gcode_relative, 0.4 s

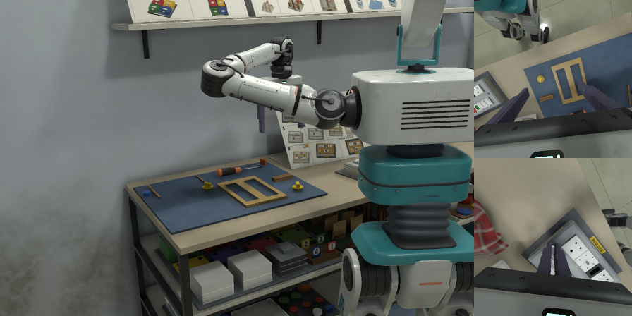R 591 -172 61, 0 1 -100, -96 28 0, 8. L 330 329 256, 0 0 -100, -26 96 0, 128. Base. Camera -1156 515 634, 95 -2 -31, -3 -100 -4

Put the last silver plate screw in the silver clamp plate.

T1 G91 G1 X-0.3 Y-0.2 Z0.8 A-0.1 B-0.3 C-0.5 S22.8
T2 G91 G1 X0.0 Y0.3 Z-18.1 A0.0 B0.0 C0.0 S88.0
